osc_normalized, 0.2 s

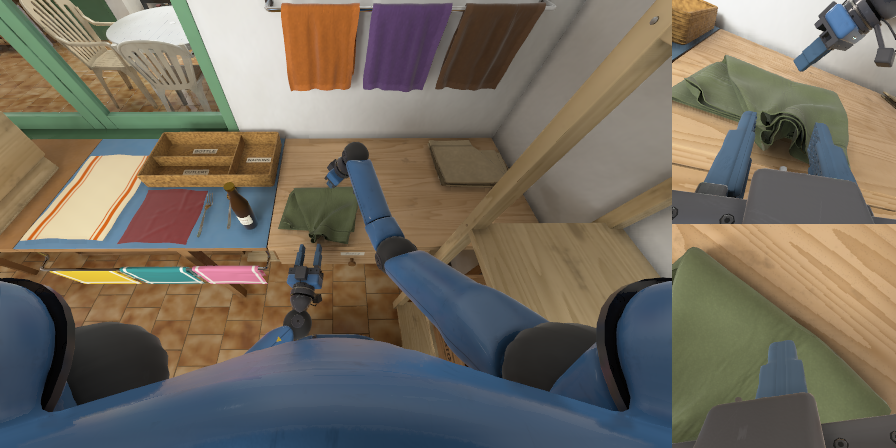R 696 19 875, 30 34 -89, 76 -66 0, 0. L 420 81 875, 99 -10 -3, -9 -97 21, 45. Base. Head 0 58. Camera 99 0 1539, 53 0 -85, 0 -100 0

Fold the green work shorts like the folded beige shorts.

[-0.085, -0.025, 0.060, 0.000, 0.011, -0.095, 0.99, 0.000, 0.000, 0.000, 0.000, 0.000, 0.000, 0.04, 0.000, 0.000, 0.000, 0.000, 0.000]
